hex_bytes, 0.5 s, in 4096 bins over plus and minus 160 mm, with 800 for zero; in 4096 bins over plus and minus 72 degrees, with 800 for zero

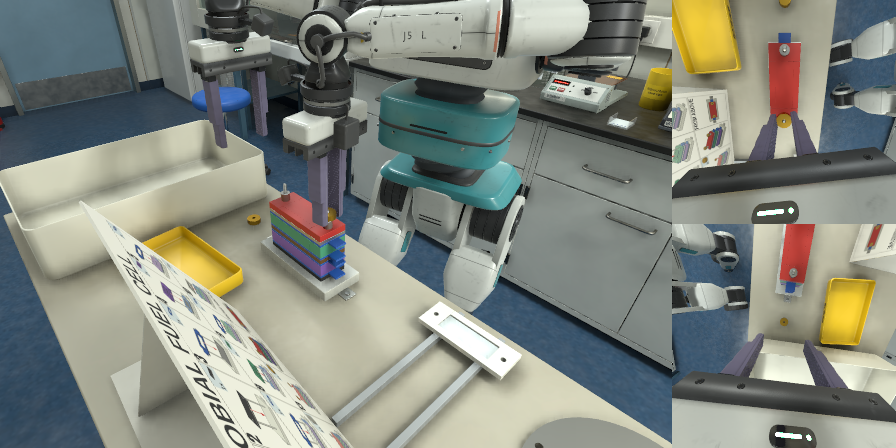R -172 302 742, 0 100 0, -74 0 -67, 75. L -11 357 561, 0 100 0, 63 0 77, 25. Base. Camera 499, 0 56 83, 100 -1 0

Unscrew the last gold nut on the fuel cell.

8008008008008008006A78007F7801801805E90B55800800800
